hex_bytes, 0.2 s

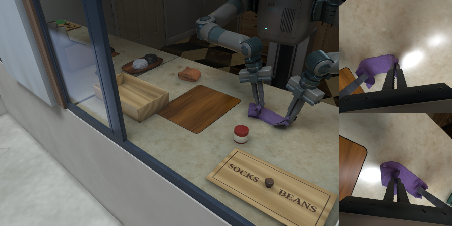R 362 669 1021, 22 97 -14, 86 -26 -44, 8. L 455 676 921, -17 98 12, 50 19 -84, 6. Base. Camera 726, -3 56 83, 100 6 0

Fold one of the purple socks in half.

8328CE8ED7557F18E8E1E8047FD7FC8697D17FBF51800800800
